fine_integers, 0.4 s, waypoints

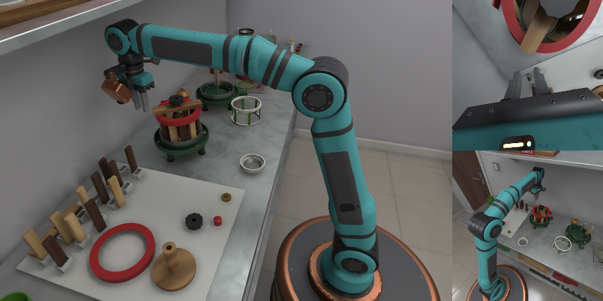R 674 -451 1037, 0 -1 -100, -71 70 0, 26. Base. Camera 600 414 1499, -18 -76 -62, -97 25 -2
67438,-45077,103740,12123,-28922,90,2563,0,0,0

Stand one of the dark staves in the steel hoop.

73238,-37488,99989,14890,-27642,42,2563,13,-15,4
